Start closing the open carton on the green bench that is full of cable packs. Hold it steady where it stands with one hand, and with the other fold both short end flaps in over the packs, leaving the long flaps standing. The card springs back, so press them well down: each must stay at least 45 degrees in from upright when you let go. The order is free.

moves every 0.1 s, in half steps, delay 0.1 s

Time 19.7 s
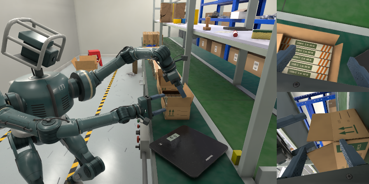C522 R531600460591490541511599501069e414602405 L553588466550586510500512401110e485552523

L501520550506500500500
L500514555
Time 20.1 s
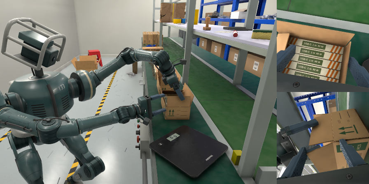C522 R531600460591490541511599501069e414603405 L553593474550585514500516401110e485555530

L501524535500500500500
L504534530492500500500
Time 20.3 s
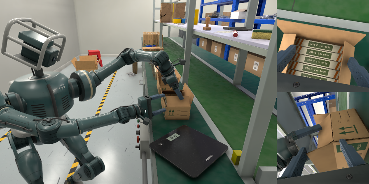C522 R531599460590490541511599501069e414603405 L552594478550585514500517401110e485556533

L502540520482500501500
L501540513479500501500
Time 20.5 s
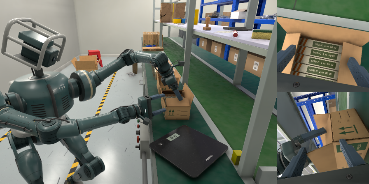C522 R531599460590490541511599501069e414603405 L553597482550586512500514401110e485559538

L501534507479500501500
L501520504486500500500
